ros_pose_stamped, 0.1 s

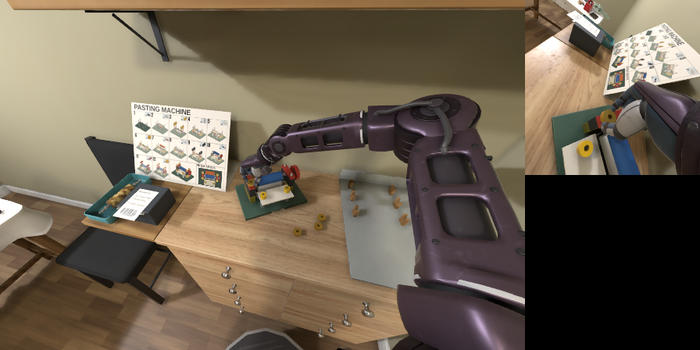R 544 -43 117, -3 1 -100, 63 78 -1, 10, tips 12 24 104, 12 56 105, 5 37 53, -9 36 47, -18 35 43. Base. Camera 136 -14 527, 72 -12 -68, -16 -99 0
pose: {position: {x: 0.5442, y: -0.0427, z: 0.1172}, orientation: {x: -0.335, y: -0.942, z: 0.002, w: 0.017}}
gripper: {position: 0.0103}
thumb: {thumb_x: 0.0123, thumb_y: 0.0237, thumb_z: 0.1039}
index: {index_x: 0.0124, index_y: 0.0557, index_z: 0.1050}
middle: {middle_x: 0.0054, middle_y: 0.0375, middle_z: 0.0526}
ring: {ring_x: -0.0087, ring_y: 0.0360, ring_z: 0.0470}
little: {little_x: -0.0183, little_y: 0.0354, little_z: 0.0427}
base: {forward: 0.0000, left: 0.0000, turn_left: 0.000}

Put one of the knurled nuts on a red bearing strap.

pose: {position: {x: 0.5435, y: -0.0435, z: 0.1199}, orientation: {x: -0.335, y: -0.942, z: 0.002, w: 0.015}}
gripper: {position: 0.0000}
thumb: {thumb_x: 0.0146, thumb_y: 0.0358, thumb_z: 0.1010}
index: {index_x: 0.0144, index_y: 0.0418, index_z: 0.1010}
middle: {middle_x: 0.0054, middle_y: 0.0370, middle_z: 0.0532}
ring: {ring_x: -0.0088, ring_y: 0.0366, ring_z: 0.0470}
little: {little_x: -0.0180, little_y: 0.0354, little_z: 0.0426}
